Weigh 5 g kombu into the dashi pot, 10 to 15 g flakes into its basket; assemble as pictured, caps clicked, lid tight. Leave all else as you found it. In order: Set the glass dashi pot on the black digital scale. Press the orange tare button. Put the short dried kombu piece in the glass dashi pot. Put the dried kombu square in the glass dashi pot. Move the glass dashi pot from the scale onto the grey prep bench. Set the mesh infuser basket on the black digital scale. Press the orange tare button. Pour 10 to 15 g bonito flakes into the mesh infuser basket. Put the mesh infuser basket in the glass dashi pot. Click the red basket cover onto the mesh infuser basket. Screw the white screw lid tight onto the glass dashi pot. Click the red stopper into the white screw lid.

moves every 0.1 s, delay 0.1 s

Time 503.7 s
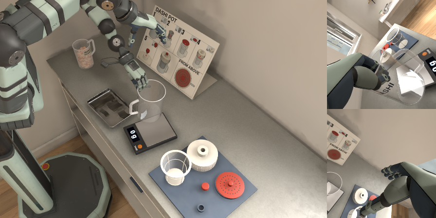C551 R485646436500600499594500534081t513490603i518589604m503590605r489590602e411603378 L474729461514598485434521572000t514464603i517453605m503458606r489456602e408648530

L507502476499507499500
L502500489
Lt500463473r501506497
hold
hold
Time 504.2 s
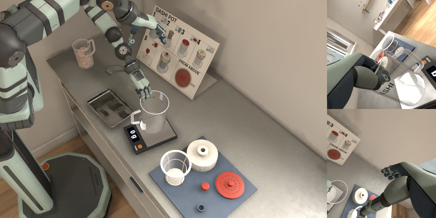C551 R485646436500600499594500534081t513490603i518589604m503590605r489590602e411603378 L477731451513598483441522578000t514464603i517453605m503458606r489457601e414651521

L499497501
L499497500499500499500
L498500499499500497500
L494507496498500494500
L492513494498500493500
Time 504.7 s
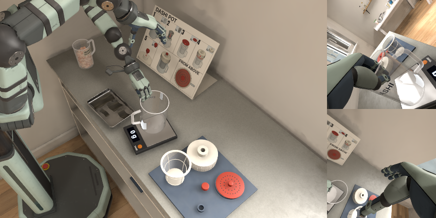C551 R485646436500600499594500534081t513490603i518589604m503590605r489590602e411603378 L477732451515597482441523577000t514464603i517453605m503458606r490457601e414652521

L492515493497500492500t499463474
L493514494498500493500
L495511498
L498507499
L499504500499500499500
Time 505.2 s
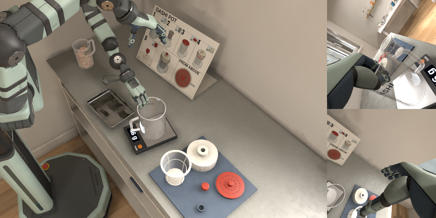C551 R485646436500600499594500534081t513490603i518589604m503590605r489590602e411603378 L475740449524595480443530577000t514464603i517453605m503458606r490457601e416658522

L498504500
hold
hold
hold
L499503499501500501500t500470482i499522488m501513492r501504498
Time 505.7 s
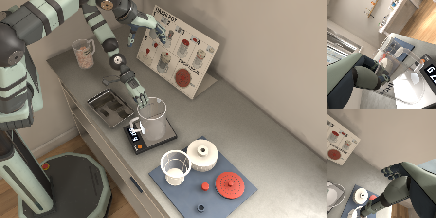C551 R485646436500600499594500534081t513490603i518589604m503590605r489590602e411603378 L475740449525595479444532576000t514464603i517453605m503458606r490457601e416660523

Lt498489496i500508497m501505498r500502499
Lt500501500i500499500m499500500r500499500
Lm499499500
Lt499500499r500499500
Lt499500499i500500499m500499499r500499500
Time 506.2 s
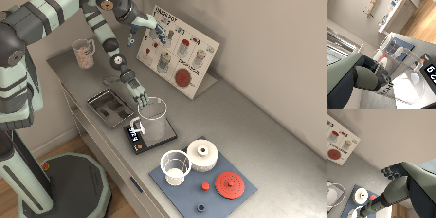C551 R485646436500600499594500534081t513490603i518589604m503590605r489590602e411603379 L475741449524595480443531576000t514467604i517451605m503456606r490456602e416660522

Lt500502500i500497500m500497500r500497500
Lt499507500i500493500m500492499r500492500
L498501500t499512501i500488500m500488500r500490500
Lt499513501i500488500m500487500r500490500
Lt500512501i500489500m500487500r500488501
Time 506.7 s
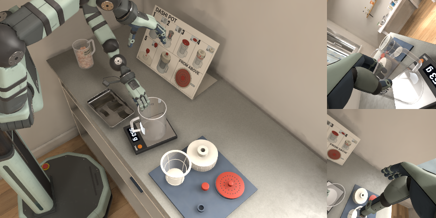C551 R485646436500600499594500534081t513490603i518589604m503590605r489590602e411603378 L475741448524595480443530577018t513475604i517442605m503447605r489447601e416660522

Lt500510501i501491501m500490500r500489501
Lt500506500i501495500
Li500499500r500496500
Li500502500
hold
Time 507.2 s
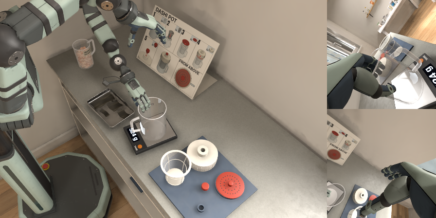C551 R485646436500600499594500534081t513490603i518589604m503590605r489590602e411603378 L475741449524595480443530577040t513486604i518433605m503435605r489434602e416660522

Li500502500
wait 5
L499498500
L499490500
L499481499
L498474499
L498469500
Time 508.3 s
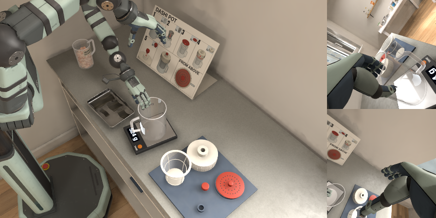C551 R485646436500600499594500534081t513490603i518589604m503590605r489590602e411603378 L475736449524595480443530577039t513487604i518434605m503435605r489434602e415657522

L498463500e490479505
L499460500
L499467500
L499477500
L499489500
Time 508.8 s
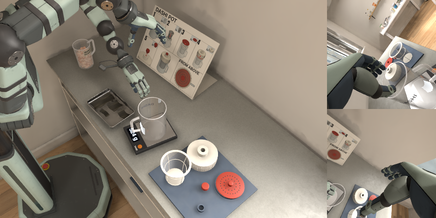C551 R485646436500600499594500534081t513490603i518589604m503590605r489590602e411603378 L475719449524595480443530576039t513487604i518434605m503435605r489434602e410645524

L499496500
hold
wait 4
L499500501
hold
hold
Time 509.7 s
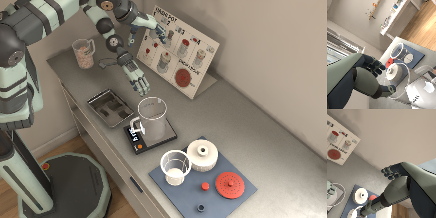C551 R485646436500600499594500534081t513490603i518589604m503590605r489590602e411603379 L475717449524595480443530576039t513487604i518434605m503435605r489434602e410644524

hold
B500499504
B500495514
B500490528
B500485542
B500481555
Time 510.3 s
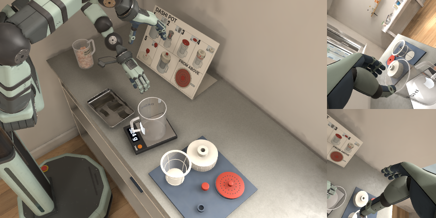C551 R486646441500600499592500539081t513490603i518589604m503590605r489590602e414603379 L475717453525595481439531573039t513487604i518434605m503435605r489434602e406644524

B501478564
B501476571
B501475574
B501475573
B501476569
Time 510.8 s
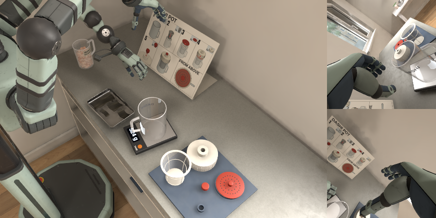C551 R485646463500600499579500561081t513490603i518589604m503590605r489590602e430603384 L471717471529595488423530556039t513487604i518434605m503435605r489434602e388644524

B501479562
B500482553
B500486541
B500492526
B500497511
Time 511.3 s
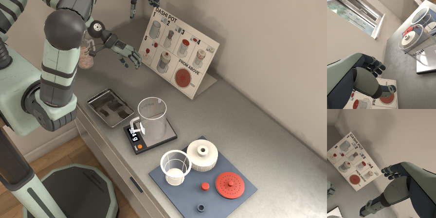C551 R480646479500600499566500575081t513490603i518589604m503590605r489590602e443603392 L465717485531595494413530540039t513487604i518434605m503435605r489434602e372644519

hold
hold
hold
hold
hold
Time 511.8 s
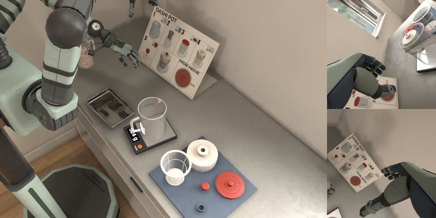C551 R479646480500600499565500576081t513490603i518589604m503590605r489590602e443603393 L464717486531595494413530539039t513487604i518434605m503435605r489434602e370644519

R497505493500495499500t500503501i500497501m500497500r500497500e511504491 L494507499497496498500t500504500i500497500m501496500r500497500
R494511485501488498500t500507501i500493501m500493500r500493500e524509478 L487516500493491495500t500507500i500493500m501493500r500493500
R492519474501480498500t500510501i500490501m500490500r500490500e538519462 L477523501489485491500t500510500i500490500m500490500r500490500
R492526465502475497500t500511500i500490500m500489500r500490500e547531453 L470527503487481488500t500511500i500489500m500489500r500489500
R495531457503472496500t500510500i500490500m500489500r500489500e550545447 L465526506486478487500t500512500i500489500m500489500r500489500
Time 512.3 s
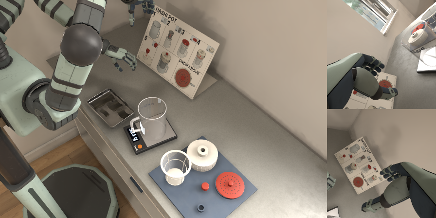C551 R478652472503600501548498588070t513498605i518580606m503581605r490581602e452607383 L458724486541591489412542520055t513494605i518426605m503426606r489426603e366651524

R497534452503471496500t500510500i500490500m500489500r500489500e547557447 L462522508486476488500t500512500i500491500m500489500r500489500
R499537449503473496500t500503500i500494500r500493500e542568450 L461518510486475488500t500511499i500491499m500489500r500491500
R501538449503475496500t501514499i500494500m500497500r500495500e535577457 L462515511487475487500i500494499r500493499
R502539450504478497500t500501500i500499500m500499500r500499500e525584464 L462513513488475487500
R503541450504481497500t500502500i500497500m500496500r500497500e514587469 L462511515488474487500
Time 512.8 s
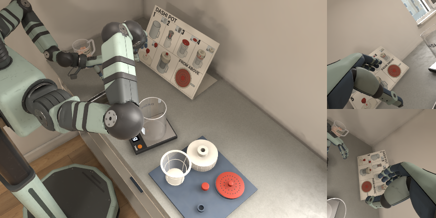C551 R477671447509599510500490599044t513512604i518568606m503569605r490569602e475639356 L439734491564576491425560470081t512510603i518412604m503411606r489411602e348681532

R504543450504484497500t500507499i500495499m500497499 L462509516489474487500e474569476
R505542452503488498500t502527493i500485497m500492498e487571474 L463508515490475486500e468566468
R503539458503492498500t500501500i500499500m500499500e478556475 L466507514491477487500e460561460
R502537463502495498500t499492501i500504501e471543475 L470505514492479488500e457551456
R501537466503496497500e464534474 L470504515492479487500e458542451
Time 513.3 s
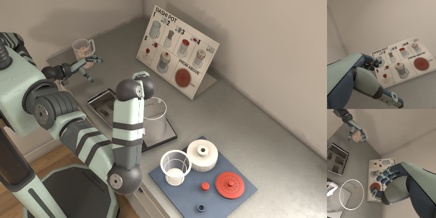C551 R480692423510597521476482596026t514524603i518560605m503564604r490567602e473680340 L422738499579560510461562432081t512511603i518411604m503410606r489410602e330716519

R502543465503498497500e452528469 L467504518492477486500e461536446
R502550464503501497500e441519466 L464506520491476485500e465530444
R501554467504503496500e436507468 L462506521490476484500e470522446
R499557473504505496500e439506477 L460506524490476482500e476514451
R496560481503508496500 L459506528489477481500e481508459
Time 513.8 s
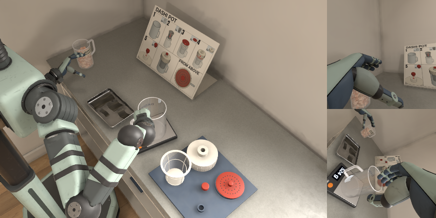C551 R482718405515595527475477594040t512513604i518565605m503565605r490567602e446693324 L404740510584542535509553416081t512511603i518411604m503410606r489410602e310733492

R492561491503511496500e451519496 L460506533488479481500e483504467
R489562502503513495500e457510496 L460508539487482480500e482499476
R487560511503514495500e466502497 L462509544485486479500e482492495
R484554519502516495500e475505501 L470511548484492480500e483483517
R485544522501515496500e484509503 L480511545486497483500
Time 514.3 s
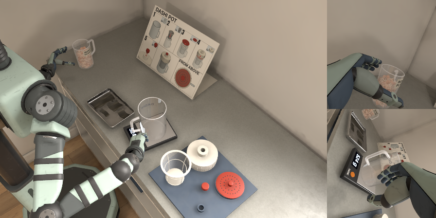C551 R478750404529592528494472596040t512513604i518565605m503565605r490567602e422699320 L383743531581524554550520416081t512511603i518411604m503410606r489410602e299733478

R488530519501512497500e492509504 L489510535489500489500
R493517512501507498500e496506502 L496507521493501493500
R497507505501503499500e499503501 L500502509
hold
hold
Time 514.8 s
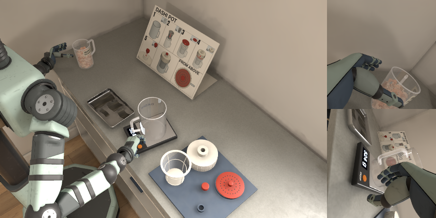C551 R474762411536590525508471595040t512513604i518565605m503565605r490567602e417702322 L380747544584518551552500414081t512511603i518411604m503410606r489410602e294725488

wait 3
L500500500
hold
hold
R501509504e508503501 L500500500
R502518508e515506503
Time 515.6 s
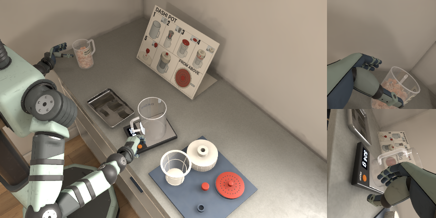C551 R474762411536590525508471595040t512513604i518565605m503566605r490567602e418702322 L380747544584519551552500414081t512511603i518411604m503410606r489410602e295726488

R503523508e518507504
R503524506e517507505
R502520504e513506504
R500514501e509503502
R499509499e506500500
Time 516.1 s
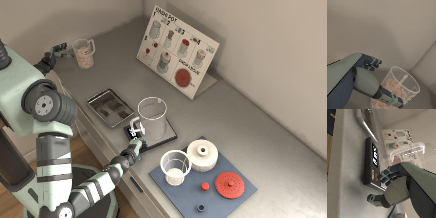C551 R475773415536590525508470595040t512513604i517566605m503565605r490567602e426706324 L380747544584519551552500414081t512511603i518411604m503410606r489410602e295725488

R499508498498500500500e507498500
R500503499e509494498
R500496499e510490497
R500489500i502497500e513484495
R500483500i502497500e515480495
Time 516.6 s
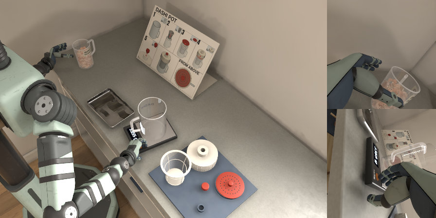C551 R475773414537590525507470595041t512513604i517567605m503566605r490567602e430703323 L380747544584519551552500414081t512511603i518411604m503410606r489410602e295726488

R500487500i501499500e510486497
Re505494499
Ri499501500
hold
hold
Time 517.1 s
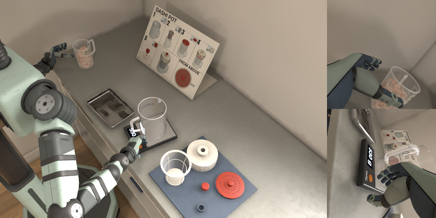C551 R475768414536590525508471595040t512513604i518565605m503566605r490567602e434697322 L380747544584519551552500414081t512511603i518411604m503410606r489410602e295726488

R499500499
hold
hold
hold
hold
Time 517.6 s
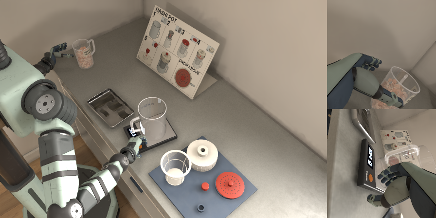C551 R475768414536590525508471595040t512513604i517566605m503566605r490567602e434697321 L380747544584519551552500414081t512511603i518411604m503410606r489410602e295726488

hold
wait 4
R500490495e504486496
R502479491499499501500
R507470489498495506500
R512463491496491511500e517463497
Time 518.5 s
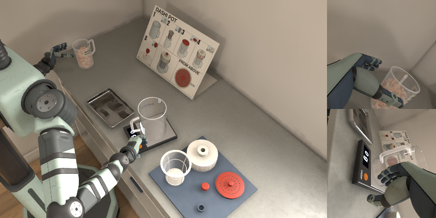C551 R475762412535591524507472596040t512513604i517566605m503566605r490567602e435692320 L380747544584519551552500414081t512511603i518411604m503410606r489410602e295726488

R514458494495487515500e514476500
R516452494493486516500e518490505
R517447497492485516500e529490510
R516444508492486512500
R513444521493488508500
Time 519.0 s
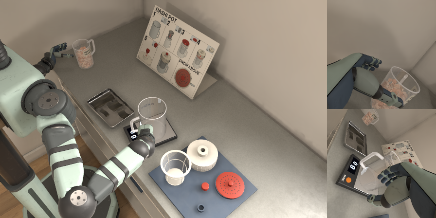C551 R482738409504598518489482598040t512513604i517566605m503566605r490567602e446679321 L380747543584518551552500414081t512511603i518411604m503410606r489410602e295726488

R507448532494490504500
R500455541495493501500
R491468549495497499500
R483482554495500499500
R476495556495503499500
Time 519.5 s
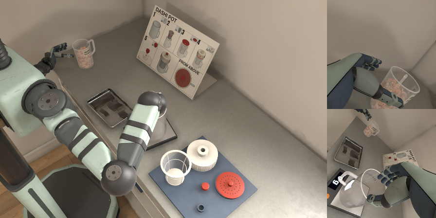C551 R483716429499600508477492597040t512513604i517566605m503566605r490567602e470674336 L380747544584519551552500414081t512511603i518411604m503410606r489410602e295726488

R472506554496506499500
R470514551497510499500
R469521547498514499500
R469532540498519500500
R471541532499523500500e516509561
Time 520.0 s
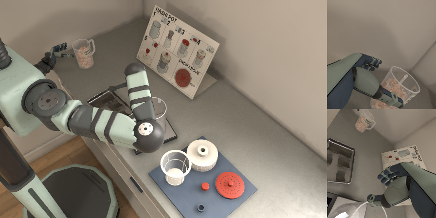C551 R468723456500600500494500600040t512513604i517566605m503566605r490567602e488668364 L380747544584519551552500414081t512511603i518411604m503410606r489410602e295726488

R473547522500526499500e510519562
R476549515500528499500
R478547511500527499500
R481540508501523499500
R487528506501516500500e488509549
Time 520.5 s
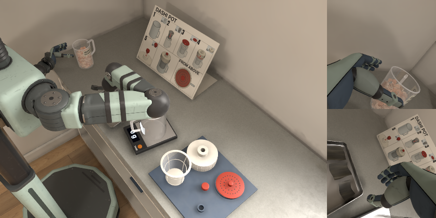C551 R455747467500600499540501592040t512513604i517566605m503566605r490567602e492676399 L380747544584519551552500414081t512511603i518411604m503410606r489410602e295726488

R492516503501510500500e490500534
R497507500 L500499498500500500500
hold
hold
hold
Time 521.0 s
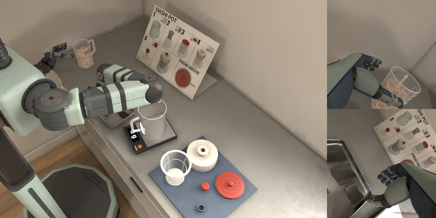C551 R452754468500600500551500586040t512513604i517566605m503566605r490567602e488678415 L380747544584519551552500414081t512511603i518411604m503410606r489410602e295726488

hold
hold
R499499498
hold
R500499498
hold
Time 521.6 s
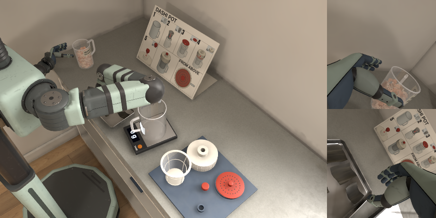C551 R452754468500600500551500586040t512513604i517566605m503566605r490567602e489678414 L380747544584519551552500414081t512511603i518411604m503410606r489410602e295726488

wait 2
Rt500499501i500502501m500498499r500499500
Rt500492501i499509501m500487493r500492498
Rt500484501i497517500m501476479r501477486
Rt501480499i496519498m502475466r502468465
Rt500484497i496514497m501484469r502477460
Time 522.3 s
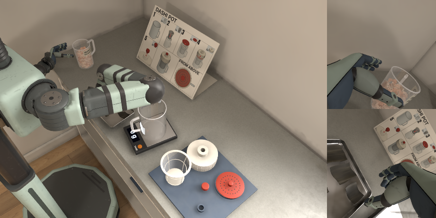C551 R452753468500600500551500586049t512501606i516579606m505546591r490549594e489678414 L380747544584519551552500414081t512511603i518411604m503410606r489410602e295726488

Rt500491498i498507498m500494481r501491470
Rm501499491r500501488
Ri500501500r500501495
R499500499t500501500i499499500m500500497
R498504499500503500500t500504501i499496501
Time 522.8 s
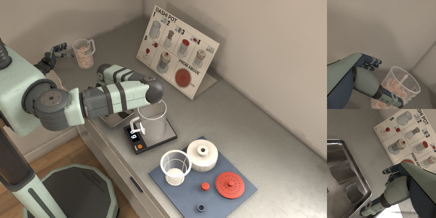C551 R452754468500600500551500586061t512489603i513589604m505536563r491534557e489678414 L380747544584519551552500414081t512511603i518411604m503410606r489410602e295726488

R497510499500507500500t500507501i499493501m500500499e492499521
R496516499500511500500t500509498i500492496e485499532
R495520499499513499500t500511493i500492491e479503540
R495519499500512499500t500511489i500493489e479505536
R497513499500509500500t500510489i500494489e484501524
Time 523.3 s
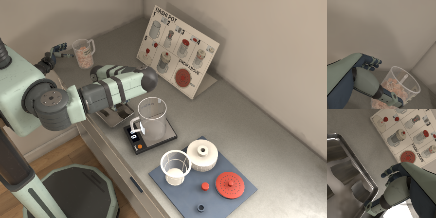C551 R450761468500600499564500577040t512502600i512574600m505536562r492534556e483678427 L380747544584519551552500414081t512511603i518411604m503410606r489410602e295726488

R499506499500505500500t500504494i500497494
Rt500503497i500498498
Rt501510499i502491499m500500499r500500498
Rt500501499i500499499m500501500r500500499
R500501499t500505499i501494498m500500499r500500499
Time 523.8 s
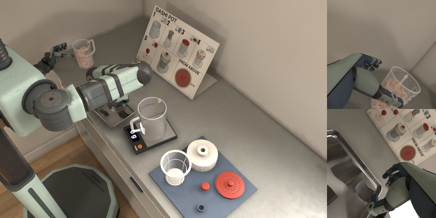C551 R450764468500600499569500573025t513514592i513565593m505536562r492534555e479679433 L380747544584519551552500414081t512511603i518411604m503410606r489410602e294726488

R500507499t500496499i499503499m500500501r500500501e499501500
R501516498i500503500e497501502
R501524498501500500500e495503505
R501528499i500502500e495507505
R501526499
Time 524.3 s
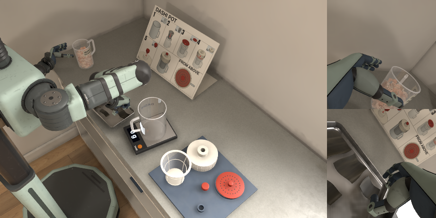C551 R450772468500600500569500573029t513511591i513568592m505536563r492534556e477680435 L380747544584519551552500414081t512511603i518411604m503410606r489410602e295726488

R500521499
R500514498
R500513497
hold
Ri500499502
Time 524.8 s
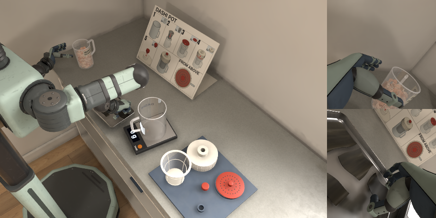C551 R450778468503600503569496573030t513510591i513569590m505536563r492534556e476684435 L379747543584518551552500414081t512511603i518411604m503410606r489410602e295726488

R500511498i500499503
hold
Rt500498500i500501504
R499508497t500495504i499506508
R497504496t500492509i500509512
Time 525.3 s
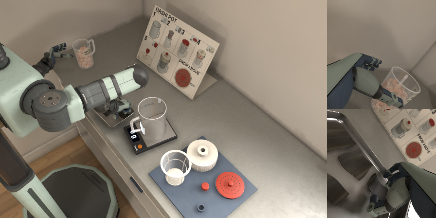C551 R450778468503600505569494573031t513510591i513569591m505536563r492534556e476684435 L379747543584518551552500414081t512511603i518411604m503410606r489410602e295726488

R496500496i501508511
R497497496t499496504
R497496496t500497502
R496498496
R496502496i501499499
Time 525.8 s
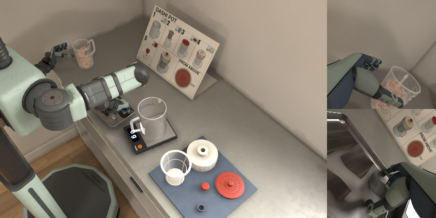C551 R449777467501600501569499572043t513502599i513579603m505536563r492534556e476683436 L380747544584519551552500414081t512511603i518411604m503410606r489410602e295726488

R498506497
R499509498i500498499
R499511498i500497499
Rt500501500i501496499
R500511497
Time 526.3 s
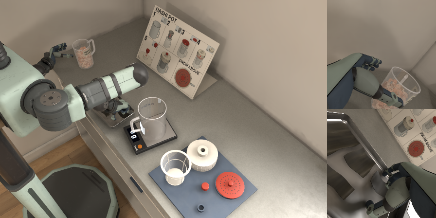C551 R448777467500600501569499572045t511501599i512580600m505536563r492534556e475684436 L379747544584519551552500414081t512511603i518411604m503410606r489410602e295726488

Ri502494500
Rt502501501
Rt502502499i501494499
R500511497t502506494i501492495
R500512497i500492494
R501511497t502506495i500492495
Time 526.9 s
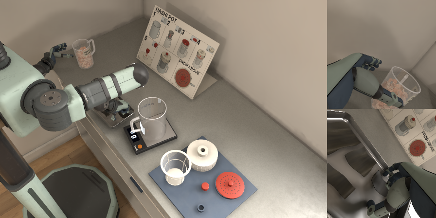C551 R448778467500600500569500573040t511504595i513576596m505536563r492534556e476684436 L379747544584519551552500414081t512511603i518411604m503410606r489410602e295726488

R500508497t501505497i500493497
Rt501507499i500493499
Rt501506499i501494500
Ri501495500
Rt501504500i501495501
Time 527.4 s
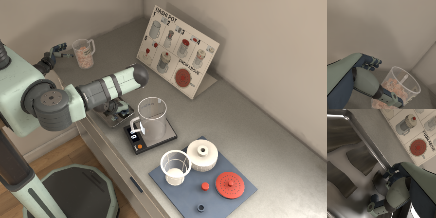C551 R448779467500600500569500573027t512512591i513567591m505536563r492534556e475685436 L380747544584519551552500414081t512511603i518411604m503410606r489410602e295726488

Rt501505500i500495501
Ri500495501
Ri500495500
hold
R499504497i501496501
